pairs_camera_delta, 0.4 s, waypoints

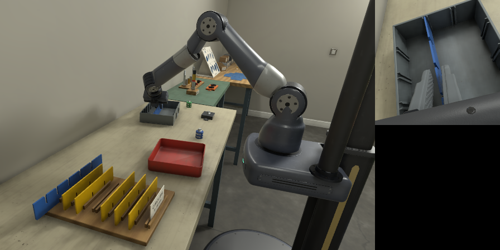R -147 -97 1230, 2 38 92, 99 11 -6, 15. Base. Camera 421, 8 -93 -37

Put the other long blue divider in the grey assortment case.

position x=-10 y=-31 z=-78 rotation rx=-4.9 ry=+2.4 rz=+15.9
